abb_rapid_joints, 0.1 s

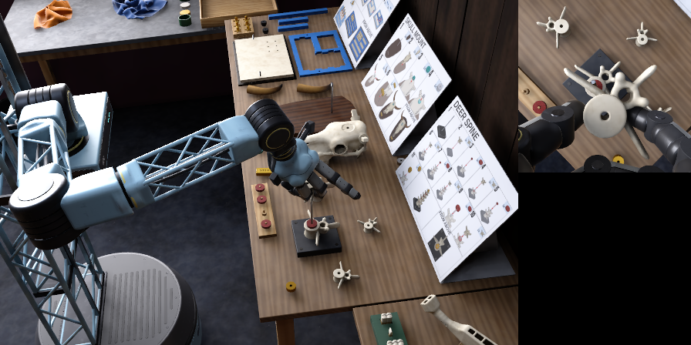R joints 83 80 98 99 110 -75 -115, 699 -315 1088, 31 25 -92, 67 -75 2, 34, tips 0 -29 176, 30 125 157, 0 29 179, -30 -25 119. Torso joints 553. Base. Camera 535 -1292 2041, 4 74 -67, 99 -12 -8
MoveAbsJ [82.5,80.3,98.1,98.7,109.7,-74.8,-115.2], vmax, fine, tool0;
g_MoveTo 34.1;
Set_thumb [0.0,-28.6,176.4];
Set_index [30.3,125.2,156.5];
Set_middle [0.0,28.8,179.1];
Set_ring [-30.3,-25.1,119.1];
Set_torso [553.3];
Set_base [0.0,0.0,0.0];

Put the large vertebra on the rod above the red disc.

MoveAbsJ [82.5,80.4,98.3,99.1,110.6,-75.5,-115.7], vmax, fine, tool0;
g_MoveTo 19.3;
Set_thumb [0.0,-19.0,173.7];
Set_index [30.3,127.6,153.8];
Set_middle [0.0,16.0,175.6];
Set_ring [-30.3,-25.4,119.9];
Set_base [0.1,0.0,0.0];
